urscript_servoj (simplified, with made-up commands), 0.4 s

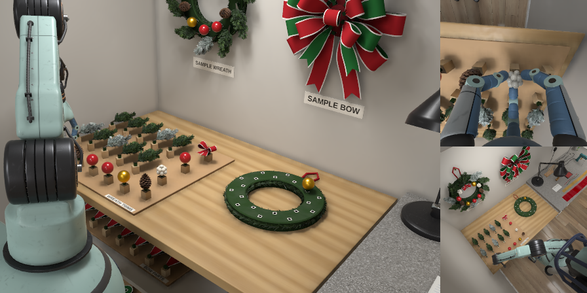R joints -54 45 84 -8 47 0, 353 475 64, 6 0 -100, 50 87 4, 27, tips 0 -19 147, 19 11 147, -20 11 147. Torso joints 320. Base. Camera -393 -678 690, 73 52 -43, 59 -80 3
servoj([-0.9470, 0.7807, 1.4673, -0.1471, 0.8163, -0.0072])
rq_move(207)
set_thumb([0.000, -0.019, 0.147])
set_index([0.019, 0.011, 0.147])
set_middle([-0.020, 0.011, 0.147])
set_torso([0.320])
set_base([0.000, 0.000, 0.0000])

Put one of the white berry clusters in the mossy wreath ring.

servoj([-0.9361, 0.7068, 1.4735, -0.1376, 0.8816, -0.0271])
rq_move(237)
set_thumb([0.000, 0.002, 0.136])
set_index([-0.005, -0.003, 0.131])
set_middle([0.007, -0.004, 0.129])
